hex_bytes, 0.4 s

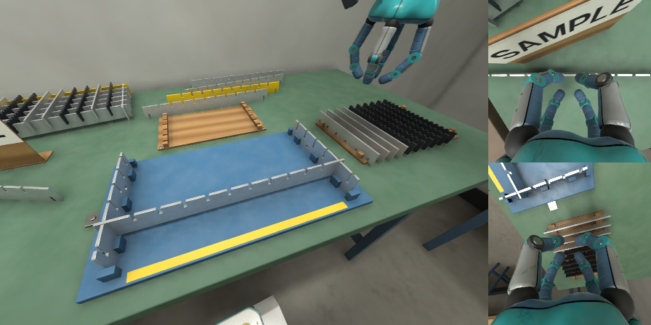R 234 105 341, 1 100 0, 67 -1 74, 26, tips 0 -20 123, 20 0 123, 0 20 123, -20 0 123. L -529 195 173, 2 93 38, 74 -27 62, 27, tips 0 20 123, 20 0 123, 0 -20 123, -20 0 123. Base. Head -22 44. Camera 270, 0 69 72, 100 0 0

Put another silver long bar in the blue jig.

800800800800800800CA68008008008008008008008008008008008007C37EA9BA8097FF7E7C88800800800800800800800800800800800800800800800800800
